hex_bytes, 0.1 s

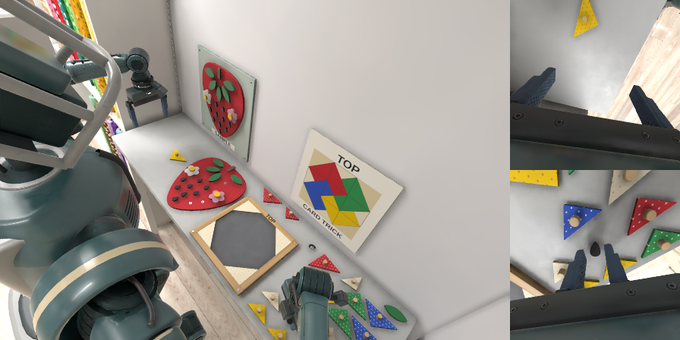R 161 715 206, -1 100 1, 29 1 -96, 28. L -333 571 822, 0 100 0, -69 0 -72, 110. Base. Camera 742, 7 70 71, 100 -9 0

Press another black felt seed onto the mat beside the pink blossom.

7FA8018228007FF7F1BEE800800800800800800000800800800
